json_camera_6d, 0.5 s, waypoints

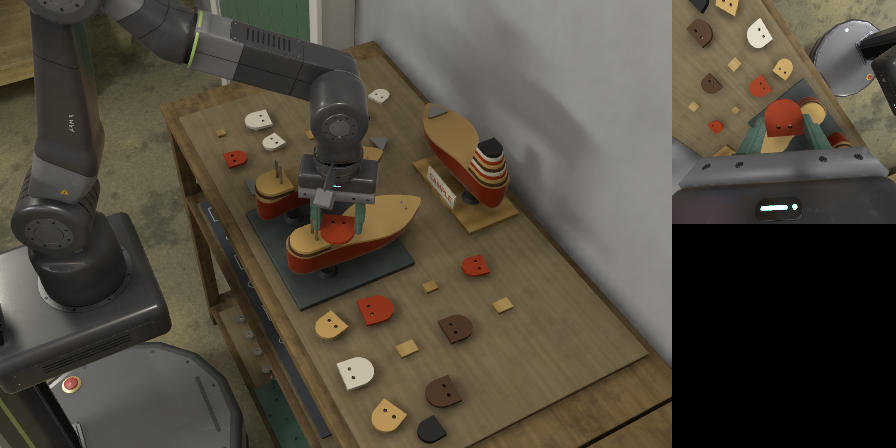R 3 -2 1134, 0 66 75, -99 -10 8, 52. Base. Camera 1919, 0 -66 -76
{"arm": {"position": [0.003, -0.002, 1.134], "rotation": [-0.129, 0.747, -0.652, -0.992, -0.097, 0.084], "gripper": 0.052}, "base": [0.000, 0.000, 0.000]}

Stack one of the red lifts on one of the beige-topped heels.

{"arm": {"position": [-0.031, -0.026, 1.156], "rotation": [-0.798, 0.454, -0.396, -0.602, -0.603, 0.523], "gripper": 0.041}, "base": [0.000, 0.000, 0.000]}
